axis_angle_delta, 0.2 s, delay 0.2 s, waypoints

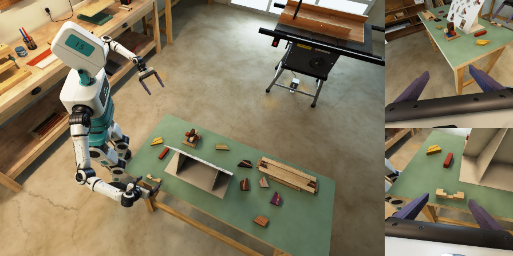R 419 -487 48, 31 66 -69, 90 -43 0, 118. L 441 227 159, 52 -62 -59, -76 -65 0, 118. Base. Camera 613 -1056 1349, 6 60 -80, 100 -6 3

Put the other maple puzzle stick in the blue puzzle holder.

right position: 1.7 2.7 -2.9; rotation: 0.16 -0.68 -0.71 0.8
left position: 0.0 0.0 0.0
base: 0.0 0.0 0.0
